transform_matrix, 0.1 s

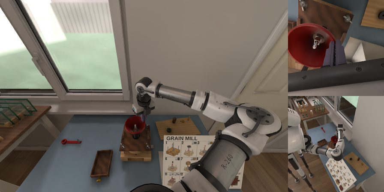R 638 90 266, -1 1 -100, 65 -76 -2, 2. Base. Camera 256 16 724, 79 15 -60, 18 -98 0
matrix: 0.761 0.649 -0.007 0.638 0.649 -0.760 0.015 0.090 0.004 -0.016 -1.000 0.266; gripper: 0.002
base: 0.000 0.000 0.000

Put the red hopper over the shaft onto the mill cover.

matrix: 0.760 0.650 -0.008 0.638 0.650 -0.760 0.017 0.090 0.005 -0.018 -1.000 0.233; gripper: 0.000
